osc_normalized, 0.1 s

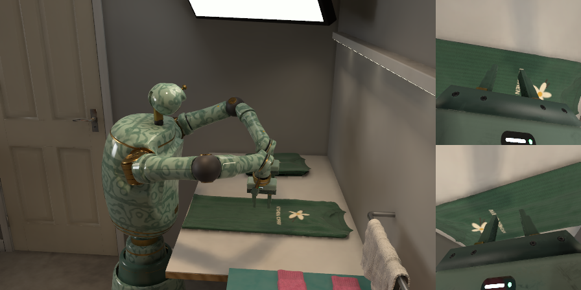R 531 -83 945, 0 25 -97, -100 1 0, 45. L 536 126 947, 1 35 -93, 100 -3 1, 45. Base. Camera 606 -1555 1708, -16 93 -33, 99 16 -1

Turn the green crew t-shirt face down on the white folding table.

[0.000, 0.000, 0.000, 0.000, 0.000, 0.000, 0.17, 0.000, 0.000, 0.000, 0.000, 0.000, 0.000, 0.18, 0.013, -0.019, 0.025]
